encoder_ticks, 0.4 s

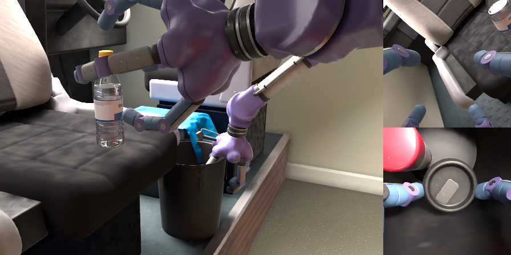R joints 28 -1 19 3 -43 150, 565 -255 167, 18 -6 -98, -67 -74 -8, 69, tips 0 -56 179, 60 6 178, 0 33 173, -32 0 173. L joints -26 49 112 20 -8 118, 587 388 630, 93 -23 -29, -25 -97 -2, 109, tips 0 65 179, 65 0 179, 0 -64 179, -65 0 179. Camera 340 872 713, 27 -91 -30, -96 -29 1
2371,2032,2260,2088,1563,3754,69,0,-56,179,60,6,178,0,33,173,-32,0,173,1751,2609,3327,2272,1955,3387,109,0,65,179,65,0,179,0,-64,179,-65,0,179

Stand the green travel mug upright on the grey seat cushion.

2356,2033,2290,2093,1550,3755,54,0,-42,175,40,-9,173,0,32,173,-32,0,173,1751,2609,3327,2269,1955,3390,110,0,65,179,64,0,179,0,-64,179,-65,-1,179
